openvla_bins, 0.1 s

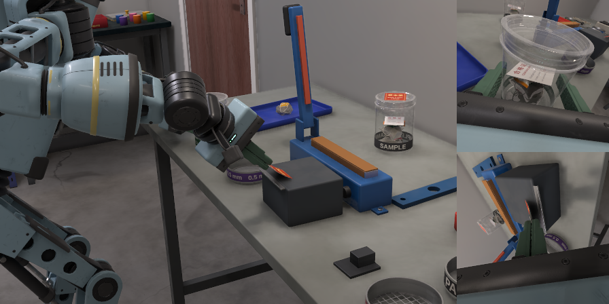R 62 16 1068, 62 46 64, -62 78 5, 0. L -35 -64 1443, 90 29 -33, -42 35 -84, 81. Base. Camera 527, -6 -93 -37

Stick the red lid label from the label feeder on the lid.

127 119 129 126 125 127 0 128 128 128 128 128 128 174 128 128 128
